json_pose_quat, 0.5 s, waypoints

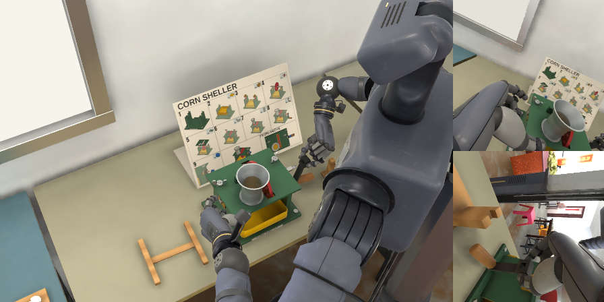R 244 -248 934, 42 58 -70, -81 59 0, 12, tips 16 27 124, 15 63 125, 7 45 62, -10 43 56, -22 42 51. L 349 68 1042, -8 -86 -50, -100 9 -1, 54, tips 14 0 125, 15 -94 126, 6 -44 74, -10 -41 66, -21 -39 60. Base. Camera 65 708 2071, 27 -59 -76, -90 -43 1
{"right": {"position": [0.244, -0.248, 0.934], "rotation": [0.343, -0.420, 0.822, 0.175], "gripper": 0.012, "thumb": [0.016, 0.027, 0.124], "index": [0.015, 0.063, 0.125], "middle": [0.007, 0.045, 0.062], "ring": [-0.010, 0.043, 0.056], "little": [-0.022, 0.042, 0.051]}, "left": {"position": [0.349, 0.068, 1.042], "rotation": [0.366, 0.583, -0.642, 0.338], "gripper": 0.054, "thumb": [0.014, 0.000, 0.125], "index": [0.015, -0.094, 0.126], "middle": [0.006, -0.044, 0.074], "ring": [-0.010, -0.041, 0.066], "little": [-0.021, -0.039, 0.060]}, "base": [0.000, 0.000, 0.000]}

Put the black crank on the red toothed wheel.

{"right": {"position": [0.245, -0.246, 0.933], "rotation": [0.335, -0.429, 0.823, 0.161], "gripper": 0.000, "thumb": [0.017, 0.047, 0.118], "index": [0.018, 0.045, 0.118], "middle": [0.007, 0.044, 0.063], "ring": [-0.010, 0.043, 0.057], "little": [-0.022, 0.042, 0.052]}, "left": {"position": [0.348, 0.069, 1.041], "gripper": 0.053, "thumb": [0.015, 0.000, 0.125], "index": [0.015, -0.093, 0.125]}, "base": [0.000, 0.000, -0.001]}
